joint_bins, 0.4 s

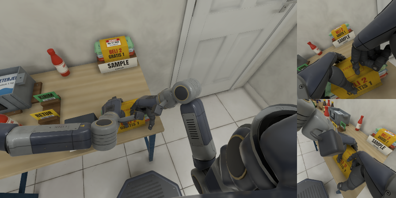R joints 29 5 -31 124 37 -100 -8, 349 -71 91, -23 29 -93, 83 55 -3, 54, tips 15 0 124, 15 95 126, 6 43 74, -10 40 66, -21 39 60. L joints 23 69 -114 115 10 -80 112, 420 -10 62, 18 -21 -96, -98 0 -19, 94, tips 15 9 124, 21 -101 125, 4 -99 126, -13 -99 122, -28 -106 101. Torso joints 583. Base. Head -18 56. Camera 100 -22 613, 53 -17 -83, -31 -95 0

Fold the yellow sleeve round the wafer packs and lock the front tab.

128 128 128 128 128 128 128 140 128 128 128 128 127 128 128 128 128 128 128 128 128 128 128 128 128 127 128 125 128 129 200 128 125 128 128 130 128 128 129 127 128 129 129 128 128 128 128 128 128 128 128 128
